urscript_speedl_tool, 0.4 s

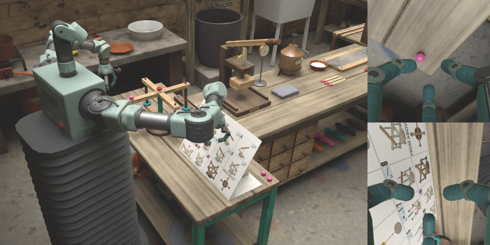R 118 967 1282, 0 100 -1, -99 0 11, 42, tips 0 -29 133, 25 14 133, -25 15 133. L -463 1084 1993, 0 100 -2, 17 -2 -99, 39, tips 0 28 147, 24 -14 146, -24 -14 147. Base. Camera 1959, 0 56 83, 100 1 0

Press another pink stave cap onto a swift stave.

speedl(in_tool([0.000, 0.000, 0.000, 0.00, 0.00, 0.00]), a=5) # right
rq_move(179) # right
set_thumb([0.000, 0.000, 0.000]) # right
set_index([0.000, 0.000, 0.000]) # right
set_middle([0.000, 0.000, 0.000]) # right
speedl(in_tool([-0.015, -0.039, 0.103, 0.00, 0.00, 0.00]), a=5) # left
rq_move(184) # left
set_thumb([0.000, 0.000, 0.000]) # left
set_index([0.000, 0.000, 0.000]) # left
set_middle([0.000, 0.000, 0.000]) # left
set_base([0.000, 0.000, 0.000])
